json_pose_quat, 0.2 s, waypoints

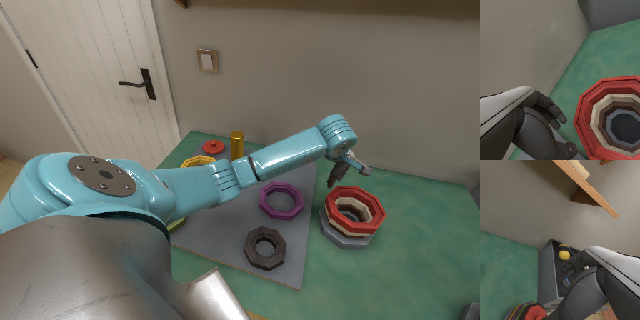R 540 -89 520, 0 0 -100, 100 0 0, 96, tips 15 -12 123, 21 106 124, 4 106 125. L 596 261 146, -5 -1 -100, -98 -19 6, 33, tips 15 -23 124, 21 -70 125, 4 -71 125. Base. Camera 103 68 618, 45 60 -66, 80 -60 0
{"right": {"position": [0.540, -0.089, 0.520], "rotation": [0.000, -0.707, -0.707, 0.000], "gripper": 0.096, "thumb": [0.015, -0.012, 0.123], "index": [0.021, 0.106, 0.124], "middle": [0.004, 0.106, 0.125]}, "left": {"position": [0.596, 0.261, 0.146], "rotation": [0.021, 0.770, -0.637, -0.018], "gripper": 0.033, "thumb": [0.015, -0.023, 0.124], "index": [0.021, -0.070, 0.125], "middle": [0.004, -0.071, 0.125]}, "base": [0.000, 0.000, 0.000]}

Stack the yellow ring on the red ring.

{"left": {"position": [0.560, 0.303, 0.138], "rotation": [0.022, 0.790, -0.613, -0.017], "thumb": [0.015, -0.022, 0.124], "middle": [0.004, -0.070, 0.125]}}
